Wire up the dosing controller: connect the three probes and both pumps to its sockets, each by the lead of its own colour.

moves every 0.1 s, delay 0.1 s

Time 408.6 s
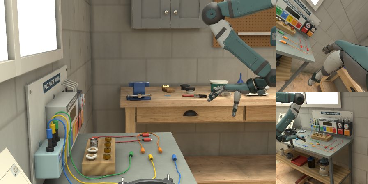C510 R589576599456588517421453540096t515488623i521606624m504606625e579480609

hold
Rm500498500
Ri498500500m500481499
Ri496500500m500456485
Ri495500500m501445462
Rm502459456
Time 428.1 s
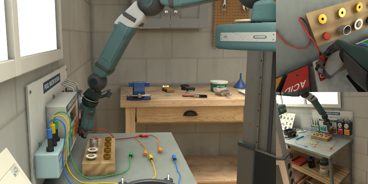C510 R439597585445557562512578439000t521537605i518560607m506545563e511473551

R488496502
R489497502500499500500
hold
hold
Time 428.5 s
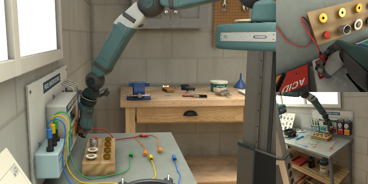C510 R438596585445558560516578439000t522538605i518560607m506545563e511474551

R496498500500504505500
R500499499500507508500
R501500499500506507500
R502500499500503504500
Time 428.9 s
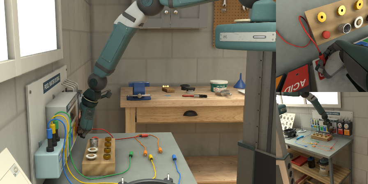C510 R438596585445554563507579439000t521537605i518560607m506545563e511473551

hold
R501501499500501501500
hold
hold
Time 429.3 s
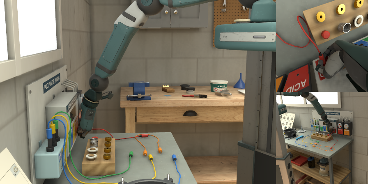C510 R438596585445553564504579438000t520537606i518560608m506545563e511472551

Rt501514491i503485491
R502500499t501500500i500499500
R505497495t500498500i499502500
R509493492t500496501i499504500
R518487490499502501500t499493500i499508499m500499503
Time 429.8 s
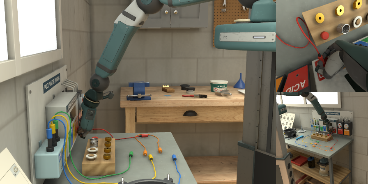C510 R439595583445553564504579438004t520534607i518561608m506545563e511471550

R525483492497507502500t498492501i499506500m500498507
R529481498494516503500t498495500i500503500m500498507
R529481505491523505500m500500506
R526482510489526506500t499500499m500500505
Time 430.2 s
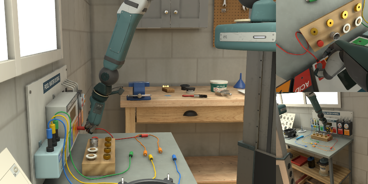C510 R450588581453556568491574434013t518527607i517567608m506543570e511459550

R523483512489527506500
R520484513489527506500
R518485513489527507500
R518485514489527507500
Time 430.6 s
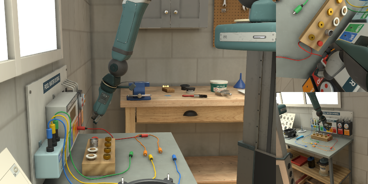C510 R460582586475563573458561433013t518527606i518567608m506543574e514449554

R517486514489527507500
R516486514489526507500
R516486514489526507500
R516486514489527508500
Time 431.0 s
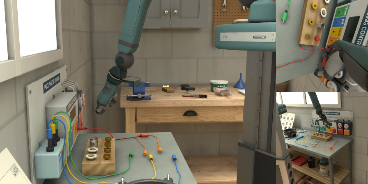C510 R468576591496573568429546447013t518527606i518567608m506543574e518442558

R516487514489527508500
R515487514489526508500
R515487514490526508500
R516487514490526509500
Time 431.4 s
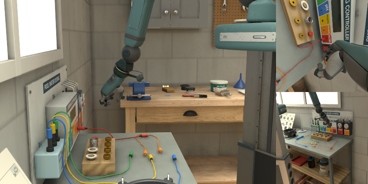C510 R475571596511583554408530473013t518527606i518567608m506543574e522436562

R517488514490526509500
R516488514490526509500
R516488514490526509500
R517487515490526510500
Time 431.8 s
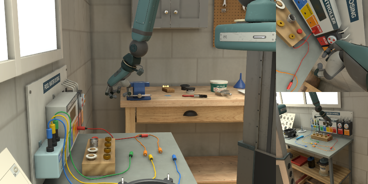C510 R482566601516592535401515506013t518527606i518567608m506543574e527430566

R518487515490526510500
R519487515490526510500
R518487515490526510500
R519487515490525510500
